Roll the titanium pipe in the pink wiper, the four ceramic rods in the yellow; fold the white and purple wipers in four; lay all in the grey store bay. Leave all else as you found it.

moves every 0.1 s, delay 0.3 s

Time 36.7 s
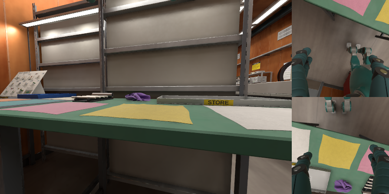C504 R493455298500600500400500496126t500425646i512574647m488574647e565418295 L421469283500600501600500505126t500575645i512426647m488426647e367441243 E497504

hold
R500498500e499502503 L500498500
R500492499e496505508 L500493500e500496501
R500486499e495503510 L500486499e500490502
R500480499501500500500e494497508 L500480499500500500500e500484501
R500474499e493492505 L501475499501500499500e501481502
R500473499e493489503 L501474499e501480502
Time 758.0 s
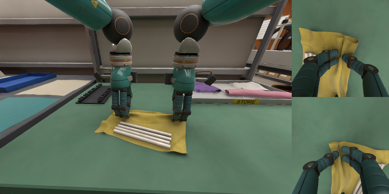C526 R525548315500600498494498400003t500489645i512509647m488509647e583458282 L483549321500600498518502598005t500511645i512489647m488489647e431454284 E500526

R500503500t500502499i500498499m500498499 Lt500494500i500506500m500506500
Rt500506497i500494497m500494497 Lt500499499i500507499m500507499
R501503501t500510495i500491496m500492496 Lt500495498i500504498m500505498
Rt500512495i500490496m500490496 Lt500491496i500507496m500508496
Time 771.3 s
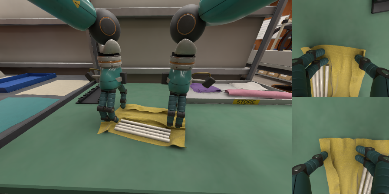C526 R523549316500600503476503403058t500465645i512540645m488540645e582458282 L476549322501600502524498597059t500539645i512459646m488466646e425454283 E500526

R501501503500501500500t500499503i500497502m500497502 L501501503500501500500t500501502i500504501m500504501
R501501502t500495504 L501503503t500505504i500500502m500500503
R501503503499500500500t500495503i500501502m500501502 L501504503t500505504i500498502m500498503
R501505503t500496503i500501502m500501502 L500506502t500504503
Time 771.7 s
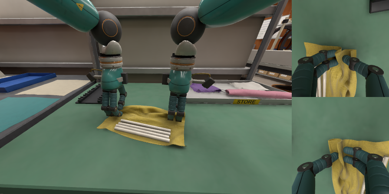C526 R524549318500600503476503403007t500489639i512513642m488513642e582459282 L476550323501600501524498597006t500512639i512486642m488491641e425455283 E500526

Rt500497502i500502502m500502502 L500506501t500504502i500498502m500498502
R500505501t500497502 Li500498502
Lt500505502
Li500497502
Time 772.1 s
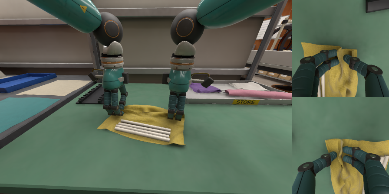C525 R525547320500600502474502403013t500483643i512513644m488513644e582457282 L478547325501600502526498597009t500515643i512486644m488491644e427454285 E500526

Ri500503502 Lt500505502m500497502
hold
R500504501t500496502m500503502 L500505500
R500502501 L500503500499500500500i500497502
R500500501499500500500t500497501 L500501500t500504502
R500499501m500502501 L499500500499499500500
Rm500501501 L499500500
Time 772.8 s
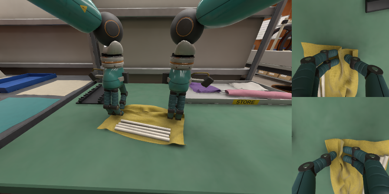C525 R525547320500600502474502403014t500483644i512513645m488513645e582457283 L478547326501600501526498597012t500517643i512486645m488490645e427453285 E500526

R500500500
L500501500
hold
R500502500 L500502500
